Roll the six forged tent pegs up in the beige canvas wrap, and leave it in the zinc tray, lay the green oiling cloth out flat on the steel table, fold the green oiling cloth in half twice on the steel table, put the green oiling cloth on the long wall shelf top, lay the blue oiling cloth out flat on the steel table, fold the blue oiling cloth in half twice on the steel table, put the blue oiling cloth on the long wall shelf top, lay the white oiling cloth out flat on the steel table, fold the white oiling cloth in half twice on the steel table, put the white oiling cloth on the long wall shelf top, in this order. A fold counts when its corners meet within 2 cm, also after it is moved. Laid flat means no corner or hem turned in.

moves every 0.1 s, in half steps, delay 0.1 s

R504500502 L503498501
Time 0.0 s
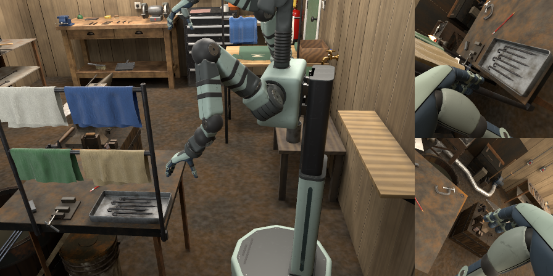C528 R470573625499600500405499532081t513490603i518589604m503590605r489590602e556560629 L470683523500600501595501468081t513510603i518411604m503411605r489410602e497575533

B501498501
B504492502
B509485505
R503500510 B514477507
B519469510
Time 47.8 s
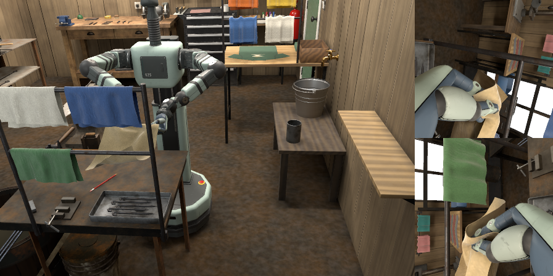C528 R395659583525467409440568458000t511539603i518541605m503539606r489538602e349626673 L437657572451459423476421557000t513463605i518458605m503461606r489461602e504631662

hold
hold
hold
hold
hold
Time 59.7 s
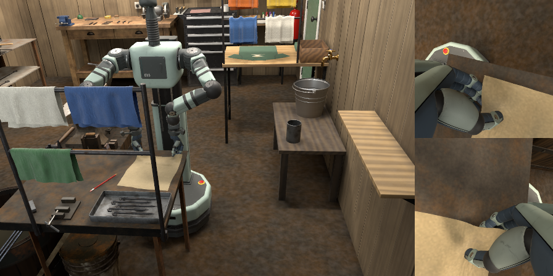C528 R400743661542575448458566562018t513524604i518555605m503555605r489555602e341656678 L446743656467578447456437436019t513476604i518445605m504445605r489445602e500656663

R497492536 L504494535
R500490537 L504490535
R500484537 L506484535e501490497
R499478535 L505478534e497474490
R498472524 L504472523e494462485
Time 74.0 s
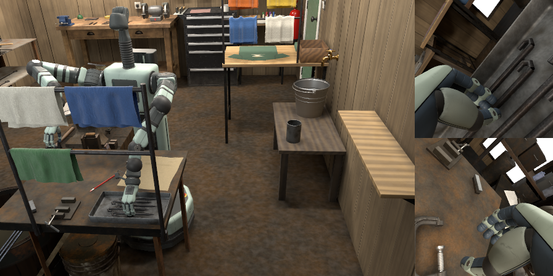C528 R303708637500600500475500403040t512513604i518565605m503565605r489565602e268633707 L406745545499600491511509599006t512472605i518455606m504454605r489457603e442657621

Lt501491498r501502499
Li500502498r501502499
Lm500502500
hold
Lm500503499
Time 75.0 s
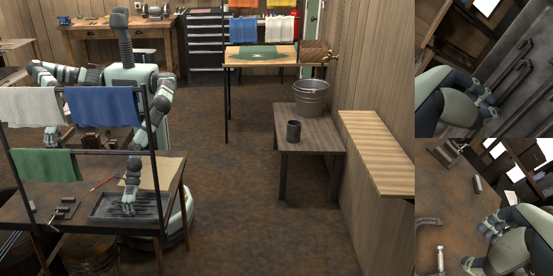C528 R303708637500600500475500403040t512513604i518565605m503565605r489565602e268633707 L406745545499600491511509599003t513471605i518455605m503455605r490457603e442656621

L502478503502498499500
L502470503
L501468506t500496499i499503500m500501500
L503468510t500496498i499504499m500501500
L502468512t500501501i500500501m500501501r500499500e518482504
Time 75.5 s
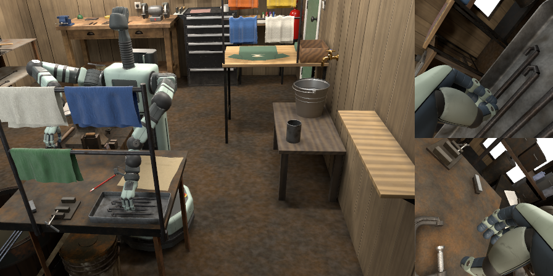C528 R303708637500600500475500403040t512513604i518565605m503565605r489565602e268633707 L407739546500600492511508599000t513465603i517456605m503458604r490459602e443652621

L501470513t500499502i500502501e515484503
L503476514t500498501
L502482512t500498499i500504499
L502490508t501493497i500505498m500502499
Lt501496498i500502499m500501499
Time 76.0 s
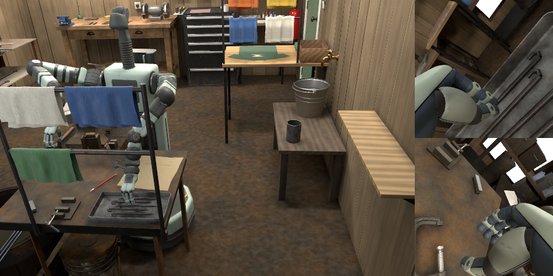C528 R303708637500600500475500403040t512513604i518565605m503565605r489565602e268633707 L407733549500600492511508599000t512466604i518458605m503459605r490458602e447646622

Lt501495499i500503499
hold
Lt501497499i500502499m500499500r500498500
Lt500503500i500496501m500494501r499494501
Lt500508500i500491500m500490501r500490500
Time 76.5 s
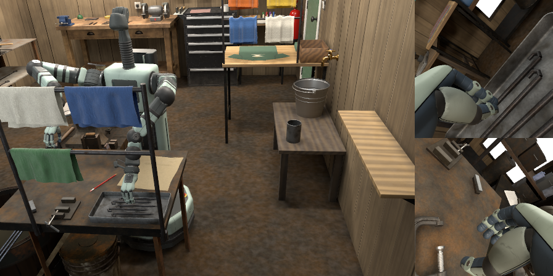C528 R303708637500600500475500403040t512513604i518565605m503565605r489565602e268633707 L407733549500600492511508599000t512465604i518456606m503457605r490456602e447646622

Lt500510500i500490499m500490500r500490500
Lt500507500
hold
hold
Lm500499500
hold
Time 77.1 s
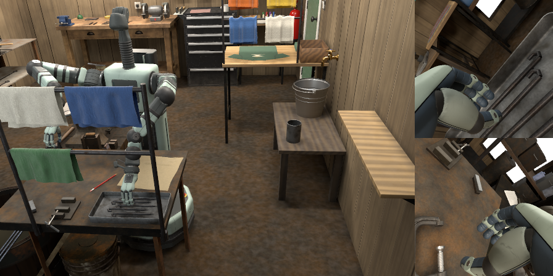C528 R303708637500600500475500403040t512513604i518565605m503565605r489565602e268633707 L407733549500600492511508599016t512475604i518446605m503446605r490446602e447646622

hold
L499500503
L496502505
L492506507
L490510510502500499500
L486514512
L484518512503500501500
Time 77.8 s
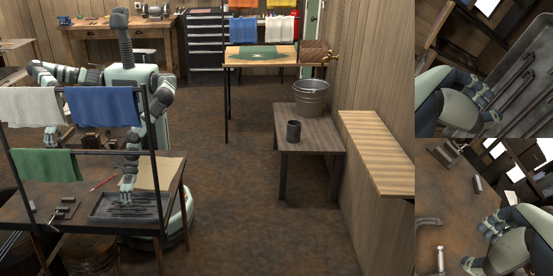C528 R303708637500600500475500403040t512513604i518565605m503565605r489565602e268633707 L404735551500600493511507599016t512475604i518446605m503446605r490446602e445647621

L487520510
L492522507503500501500
L496524505
L498524504
L501520502
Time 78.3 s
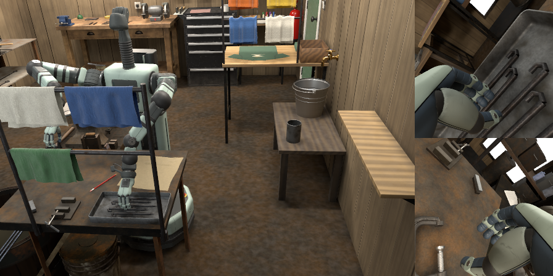C528 R303708637500600500475500403040t512513604i518565605m503565605r489565602e268633707 L402742552499600495511505599016t512475604i518446605m503446605r490446602e442652621

L503516501
L503512501
L501508502
hold
hold
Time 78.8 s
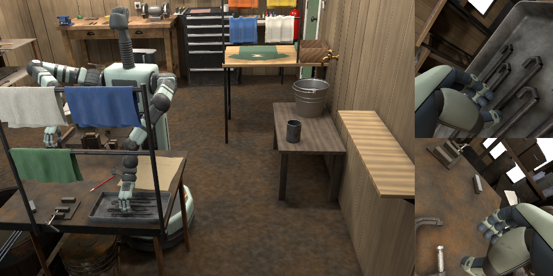C528 R303708637500600500475500403040t512513604i518565605m503565605r489565602e268633707 L402745552500600495511505599016t512475604i518446605m503446605r490446602e441654621

hold
L498498504500502500500t500499500i499499500r500501500
L497498506t501495499i499501500m500501500r500505500
L495498507t501492498i499503499m500502499r500501500
L495498507t501492498i500504499
L496498505t501493498i500504499m500502499r500499500
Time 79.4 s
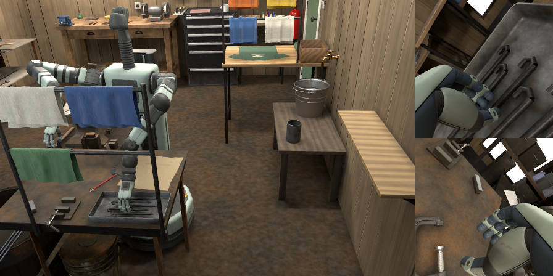C528 R303708637500600500475500403040t512513604i518565605m503565605r489565602e268633707 L401745553500600495511505599010t513470603i517448604m503448605r490448602e441654621

Lt500495499m500502500
Lt500495499i500503500m500502500
Lt499508502i500497501m500499501
Lt499511503i500497502
L501502502t499511503i500497502
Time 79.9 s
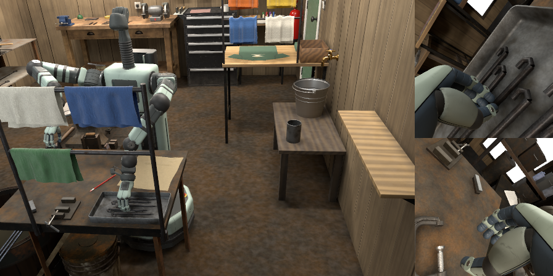C528 R303708637500600500475500403040t512513604i518565605m503565605r489565602e268633707 L400745553500600495511505599006t513468603i517450604m503449605r490448602e441654621

L501504502t500504501i500499501
L502506503501500502500
L504508502t500499499
L504510502i500500499
L504510502500498500500
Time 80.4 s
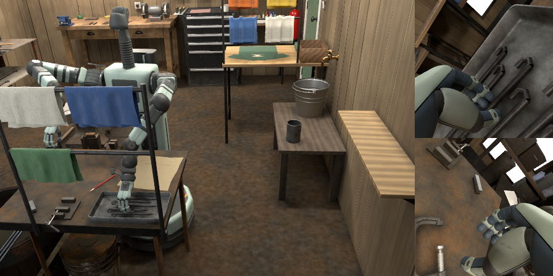C528 R303708637500600500475500403040t512513604i518565605m503565605r489565602e268633707 L400745553499600495511505599013t512473604i517448606m503448605r490448602e441654621

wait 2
Lt501501501r500501500
Lt500498500i500503500m500504500r500504500
Lt500497500i500504500m500505500r500505500
Lt500496500i500504500m500505500r500505500
Li500504500m500505500r500505500
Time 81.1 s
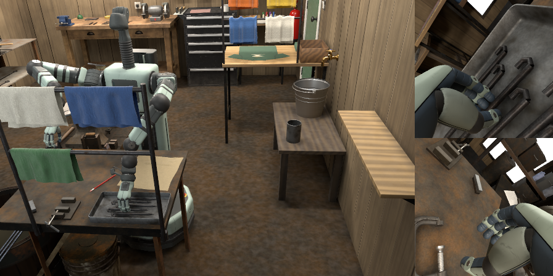C528 R303708637500600500475500403040t512513604i518565605m503565605r489565602e268633707 L400745553499600495511505599010t512473604i517451605m503451605r490452602e441654621

Lt500496500i500504500m500505500r500505500
L503510501t500495500i500505500m500501500
Lt501499500i500505500
Lt501493498i500502499m500502499r500503500
Lt502486495i500505497m500505498
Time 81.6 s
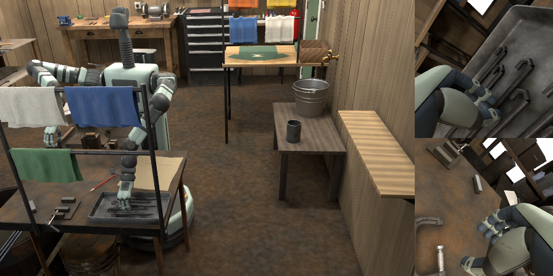C528 R303708637500600500475500403040t512513604i518565605m503565605r489565602e268633707 L400745553499600495510505599006t512473605i517455606m503454605r490457602e440654621

Lt503480493i500507496m501506498
Lt502487496i500504498m501503499r500503499
Lt501492498i500502499m500502499
hold
Li499502499
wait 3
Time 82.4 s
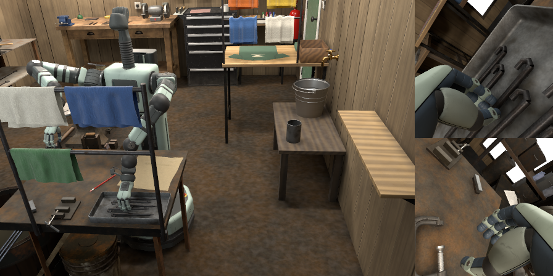C528 R303708637500600500475500403040t512513604i518565605m503565605r489565602e268633707 L400745553499600495511505599004t512472605i517455605m503456605r489459603e440654621

L505506504
L505502504
L505498504
L505492504
L504488502500500500500
L501486502i500503499m501503499r501503499
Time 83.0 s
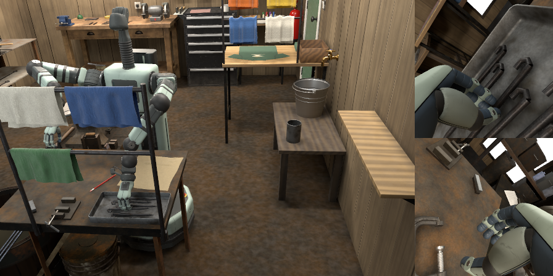C528 R303708637500600500475500403040t512513604i518565605m503565605r489565602e268633707 L400744553499600495511505599000t513468604i517456604m503457605r489460602e441653621

L501488502t500496499r500498500
L501488502t500496499i500503500r500498500
L502490503t500502501i500499501m500500501r500497500
Lt500499502i500502501
L503498501t500498501
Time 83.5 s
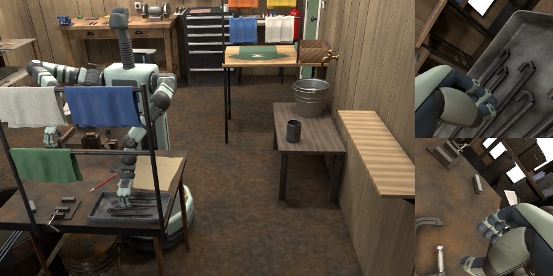C528 R303708637500600500475500403040t512513604i518565605m503565605r489565602e268633707 L400742554499600495511505599000t513466604i517456605m504458605r490459602e442651621

Lt500498500
Lt500495498i500505498m500502499
Lt500496499i500504499m500501500
Lm500501499
Lt501496499
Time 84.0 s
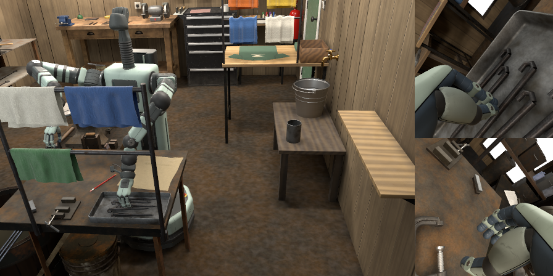C528 R303708637500600500475500403040t512513604i518565605m503565605r489565602e268633707 L400742553499600495511505599000t512466605i518458606m504459605r490458602e442651621

L501498502i500501500
hold
Li500502499
Lt501496499m500501500
Lt500497499i499501500
Lt500506501i500490502m500505495r500502498
Lt500523503i499474503m501510480r502510488
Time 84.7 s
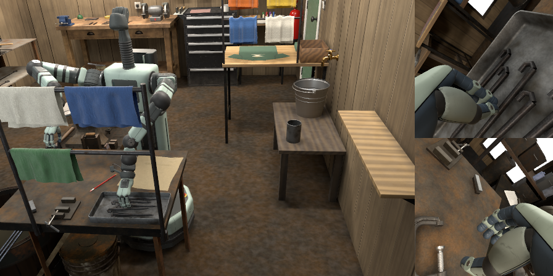C528 R303708637500600500475500403040t512513604i518565605m503565605r489565602e268633707 L400742553499600495511505599000t512466605i518455606m503460604r490459601e442651621

Lt499531501i498463500m502508466r503513470
Lt501533498i497468497m501499466r502507463
Lt501526496i496480495r500499471
Li497489497r499496486
Lt500508498m500499498
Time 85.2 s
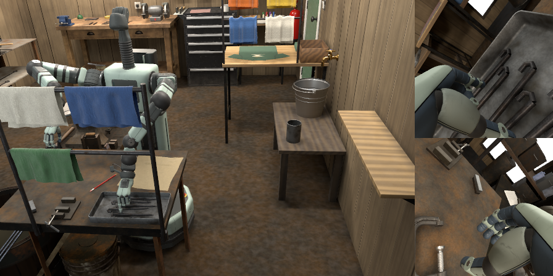C528 R303708637500600500475500403040t512513604i518565605m503565605r489565602e268633707 L400742553499600495511505599056t513507604i514415605m505464563r492469559e442651621

Lr500498497
Lt499500500i500503501
Lt500496501i500508501
Lt500493501i500511496
Lt500491497i499511491
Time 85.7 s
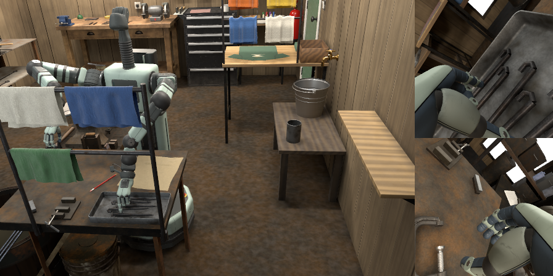C528 R303708637500600500475500403040t512513604i518565605m503565605r489565602e268633707 L400742553499600495511505599054t513507604i513418605m505464563r492467556e442651621

Lt500490492i500509488
Lt500490488i500508491
Lt500490489i501509495
Lt500490493i501510498
Lt501490497i501509500
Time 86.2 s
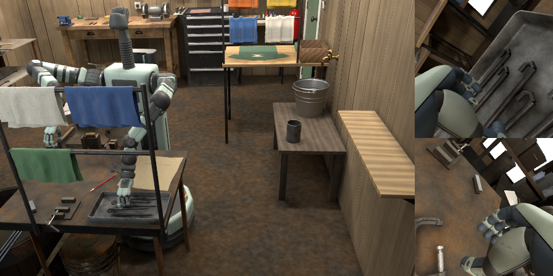C528 R303708637500600500475500403040t512513604i518565605m503565605r489565602e268633707 L400742553499600495511505599027t513489592i514436592m505464563r492467556e442651621

Lt501491499i500505500
Lt501490500i500505500
Lt500497500i501504499m500500499r500500499
Lt499506500i500501500
Lt500504500i500502500
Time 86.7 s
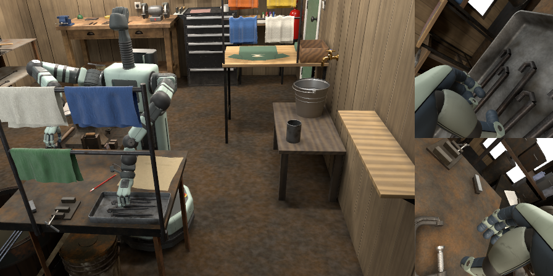C528 R303708637500600500475500403040t512513604i518565605m503565605r489565602e268633707 L400742553499600495511505599013t514479591i515444591m505464562r492467555e442651621

Lt500498499i500501500
Lr500500501
Lt501495500m500500501
Lt501496499i501505498m500499500r500499500
Lt501488496i502512494m500500498r500500498
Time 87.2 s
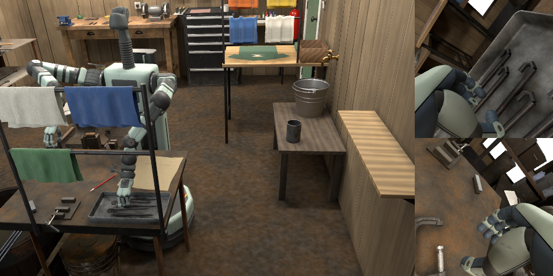C528 R303708637500600500475500403040t512513604i518565605m503565605r489565602e268633707 L400742553499600495511505599010t514477590i515446591m505464562r492466556e442651621

Lt500500501i500499500m500499500r499500500
Lt500503501m500500501r500500501
Lt500504502r500500501
Li499498501
hold
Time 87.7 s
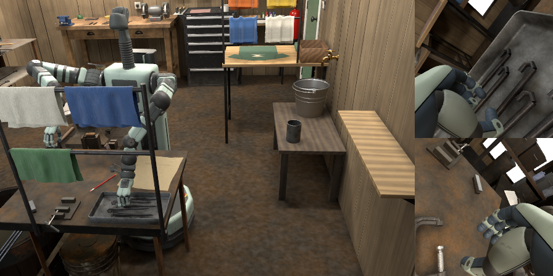C528 R303708637500600500475500403040t512513604i518565605m503565605r489565602e268633707 L400742553499600495511505599009t515476591i515445591m505463562r492466556e442651621

hold
Lt500501500i500499500
L503498501t500502500i500498500
L506498499
L508498498502500499500
L509498495t499503500i499497500
L509498495t500502500i500498500
L510498494503500501500t499505500i499496500
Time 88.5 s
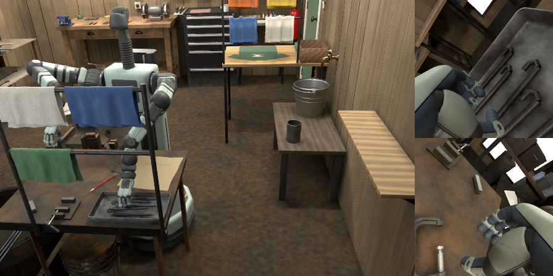C528 R303708637500600500475500403040t512513604i518565605m503565605r489565602e268633707 L402742552499600496511504599015t514479591i514442591m505463562r492466556e442651621

L510498494t500502500i500499500
L510498494t499504500i499496500
L509498495502500499500t500501500i500498500
L509498495t499505500i499495500
L509498495t500502500i500499500
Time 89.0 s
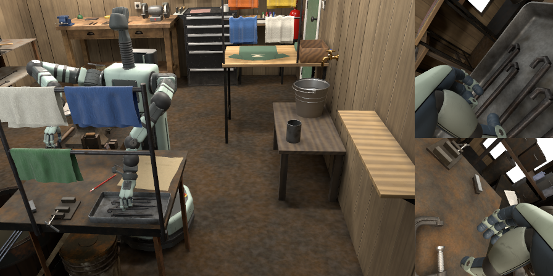C528 R303708637500600500475500403040t512513604i518565605m503565605r489565602e268633707 L404742550500600498511502599020t514483591i514438591m505463562r492466556e442652621

L510498494502500499500t500504500i500496500
L510498494503500501500t500501500i500499500
L509498495t498504500i499495500
L508500498t500502500i500499500
L506500499502500499500t500505501i500496501
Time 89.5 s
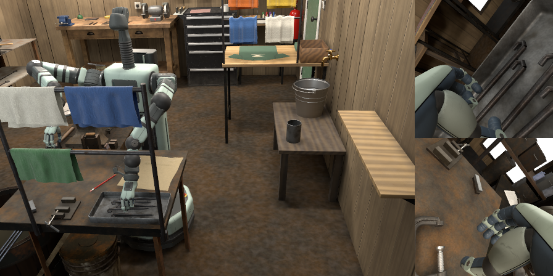C528 R303708637500600500475500403040t512513604i518565605m503565605r489565602e268633707 L406742548500600499511501599028t513488591i513433591m505463562r492466556e442652621

L504498500i500497501
hold
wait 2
L499500503t500498499i500501499
L498500505500498500500t500497500i500502500
L497500506t500492499i501508498m500500498r500500498
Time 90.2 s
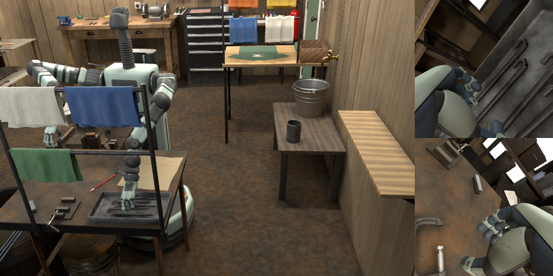C528 R303708637500600500475500403040t512513604i518565605m503565605r489565602e268633707 L406742548500600500511500599032t513491591i513430592m505463562r492466556e442653621

L495500507503498501500t500498499i500502499m500500501r499500500
L493502508503498501500t500497499i500503500m500500501r500500501
L493502508503496501500i500503500m500500501r500500501
L493502508t500492499i501510498m500500498r500500498
L493502508502498499500t500499500i500502500m500500499r501500500
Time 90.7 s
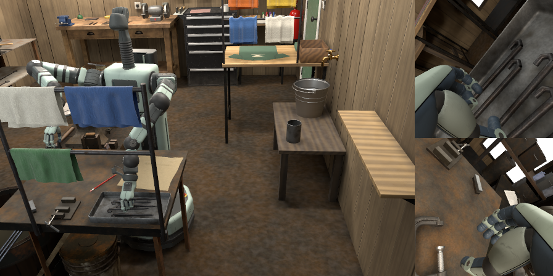C528 R303708637500600500475500403040t512513604i518565605m503565605r489565602e268633707 L404742550500600502508498600023t513485590i514437591m505463563r491466556e440653621

L493502508502498499500t501498500i500502501r500500501
L495500507503496501500i500502501m500500501r500500501
L495502507503496501500t501498500i501505500
L495502507503498501500t501496500
L493502508503498501500t500496500i500504500
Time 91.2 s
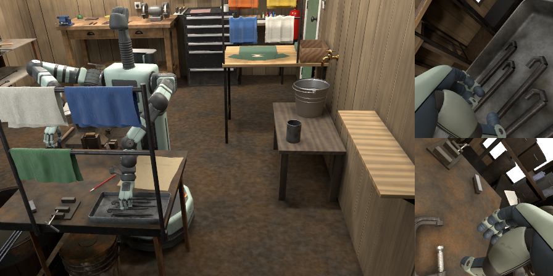C528 R303708637500600500475500403040t512513604i518565605m503565605r489565602e268633707 L403743551500600504506496600016t514482590i514443591m505463562r492466556e438653621

L495500507502498499500t500496500i500503500
L497500506502498499500t500497500i500503500
L498500504t500497500
Lt500497500
Lt500500499i500502500
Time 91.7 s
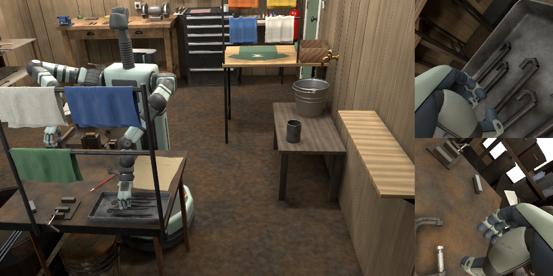C528 R303708637500600500475500403040t512513604i518565605m503565605r489565602e268633707 L401744553500600506504494600008t514476590i515447591m505463562r492466556e437654621

Lt501494497i502508497m500500498r500500498
Lt500499500i500500501m500500501r500500499
Lt500497500i500503499m500500499
Lt500501501i499496501m500500501r500500501
L502502503t500501501
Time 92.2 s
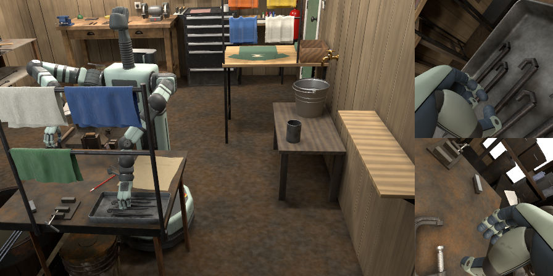C528 R303708637500600500475500403040t512513604i518565605m503565605r489565602e268633707 L401744553500600506504494600003t515472590i515451591m505464562r492466554e437654621

L502506503
L502512503502498499500
L502514503
L502514503
L503508501
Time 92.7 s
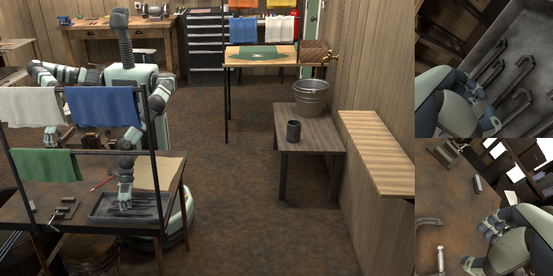C528 R303708637500600500475500403040t512513604i518565605m503565605r489565602e268633707 L401746553501600507503493600005t515473590i515448591m505464562r492466555e435656621

hold
hold
hold
L502502503
hold
L501502502
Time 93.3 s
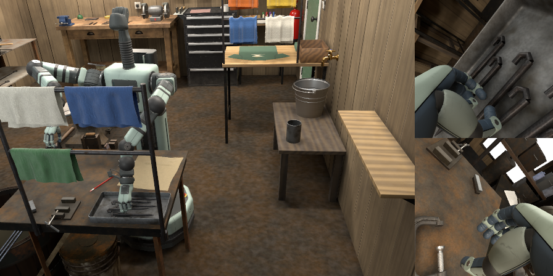C528 R303708637500600500475500403040t512513604i518565605m503565605r489565602e268633707 L401748553501600507503493600005t515473590i515448591m505464562r492466555e435657621

L501502502
hold
hold
hold
L502500503i500500501
L503500505
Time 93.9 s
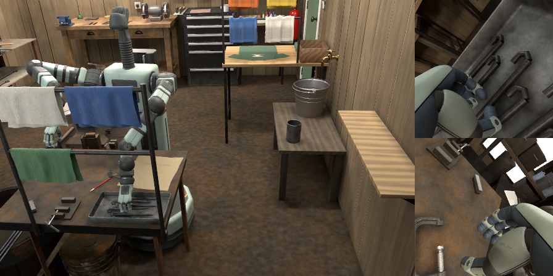C528 R303708637500600500475500403040t512513604i518565605m503565605r489565602e268633707 L401748553501600507503493600005t515473590i515448591m505464562r492466555e435657621

L502500508
L502500512
L503500514
L503500514
L503500514
